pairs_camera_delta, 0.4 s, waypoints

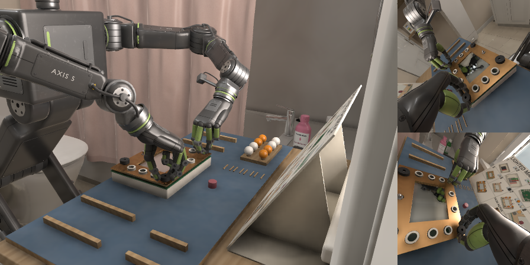R -79 96 768, -3 94 34, 92 -10 37, 17, tips 15 31 124, 23 63 125, 6 64 125, -10 42 56, -22 42 51. L 17 41 924, -3 94 34, 62 -25 75, 19, tips 15 -30 124, 24 -63 126, 6 -63 124, -10 -42 58, -21 -41 53. Base. Camera 423, 3 -94 -34

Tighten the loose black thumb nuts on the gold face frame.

R: position x=-1 y=-1 z=+0 rotation rx=-0.9 ry=+29.3 rz=+10.9 grip=-15 thumb thumb_x=+2 thumb_y=+15 thumb_z=-4 index index_x=-1 index_y=-7 index_z=-2 middle middle_x=+0 middle_y=-7 middle_z=-3 ring ring_x=+0 ring_y=+0 ring_z=+0 little little_x=+0 little_y=+0 little_z=+0 | L: position x=+0 y=+0 z=-1 rotation rx=-0.7 ry=+29.3 rz=+10.0 grip=-15 thumb thumb_x=+0 thumb_y=-4 thumb_z=-1 index index_x=-1 index_y=+5 index_z=-2 middle middle_x=+1 middle_y=+1 middle_z=+0 ring ring_x=+0 ring_y=+0 ring_z=+1 little little_x=+0 little_y=+0 little_z=+1 | base forward=+0 left=+0 turn_left=+0.0
